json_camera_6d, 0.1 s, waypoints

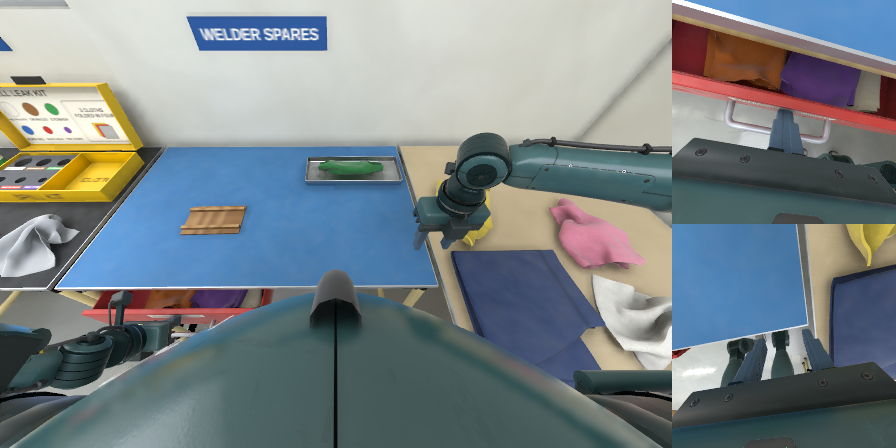R 204 41 479, 0 62 79, 100 -3 2, 50. L -410 248 568, 0 13 99, 100 -1 0, 0. Base. Head 0 52. Camera 1339, 0 -62 -78
{"right": {"position": [0.204, 0.041, 0.479], "rotation": [-0.033, -0.786, 0.617, 0.999, -0.026, 0.020], "gripper": 0.050}, "left": {"position": [-0.410, 0.248, 0.568], "rotation": [-0.006, -0.991, 0.134, 1.000, -0.006, 0.003], "gripper": 0.000}, "base": [0.000, 0.000, 0.000], "head": [-0.001, 0.902]}

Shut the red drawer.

{"right": {"position": [0.205, 0.041, 0.479], "rotation": [-0.033, -0.786, 0.617, 0.999, -0.026, 0.021], "gripper": 0.050}, "left": {"position": [-0.410, 0.234, 0.579], "rotation": [-0.002, -0.988, 0.155, 1.000, -0.002, -0.001], "gripper": 0.000}, "base": [0.000, 0.000, 0.000], "head": [0.008, 0.898]}
